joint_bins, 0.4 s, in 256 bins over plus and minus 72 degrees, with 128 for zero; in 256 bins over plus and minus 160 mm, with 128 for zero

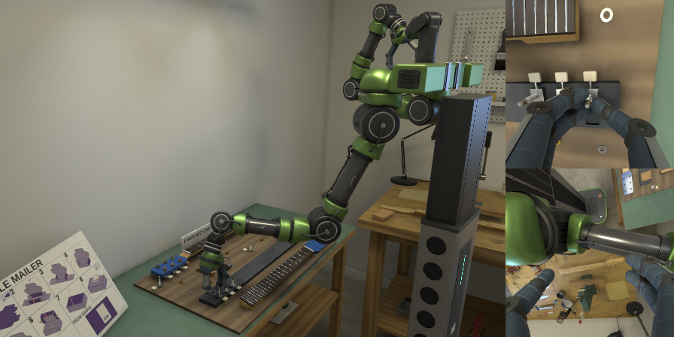R joints 14 93 114 9 104 -9, 221 -273 1647, -17 4 -98, 99 0 -17, 90, tips 0 -54 146, 12 53 147, -12 53 147. L joints 45 17 82 -25 -79 -135, 410 607 914, -7 -14 -99, -3 99 -14, 0, tips 0 9 146, 12 -10 148, -12 -4 145. Torso joints 736. Base. Camera -482 1393 1672, 66 -70 -27, -73 -68 1

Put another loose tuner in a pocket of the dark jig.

128 128 128 128 128 128 182 128 128 128 128 128 128 128 128 128 128 128 128 128 128 128 28 128 134 128 128 124 128 128 122 129 128 128 128 128
